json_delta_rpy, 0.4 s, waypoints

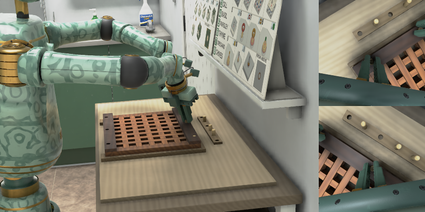R 575 5 63, 26 25 -93, 71 -71 1, 10. L 575 143 70, 25 -25 -94, -71 -70 0, 10. Base. Camera 300 -1679 606, 10 95 -28, 99 -12 -5

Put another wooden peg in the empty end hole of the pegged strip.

{"right": {"position": {"x": 0.5, "y": -0.1, "z": -2.1}, "rotation": {"roll": -0.1, "pitch": 0.0, "yaw": 0.0}, "grip": 0.00}, "left": {"position": {"x": -0.4, "y": 0.0, "z": -9.2}, "grip": 0.00}, "base": {"forward": -0.1, "left": 0.0, "turn_left": 0.0}}
